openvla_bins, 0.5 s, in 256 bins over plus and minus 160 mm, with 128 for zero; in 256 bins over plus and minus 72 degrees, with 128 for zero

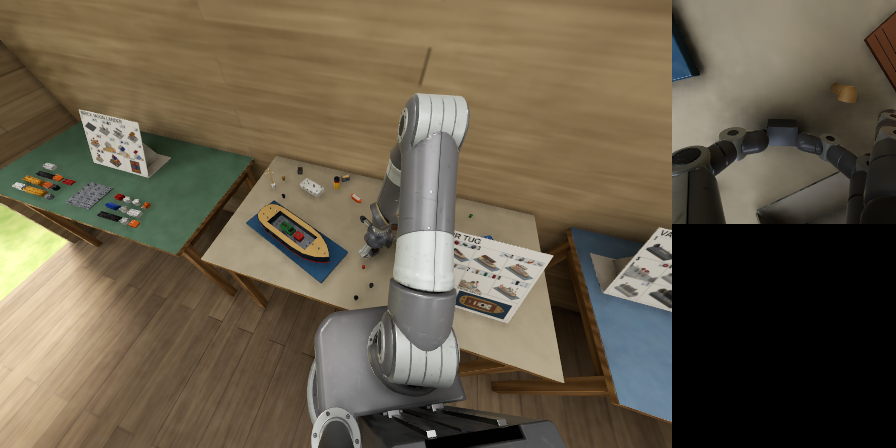R 166 114 1024, 2 56 83, 81 -49 31, 28, tips 0 -29 158, 30 114 166, 0 23 160, -30 112 167. Base. Camera 926, 0 -57 -82

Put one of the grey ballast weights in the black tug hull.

128 125 124 128 128 128 21 128 131 127 128 129 127 128 126 127 128 122 132 128 128 128
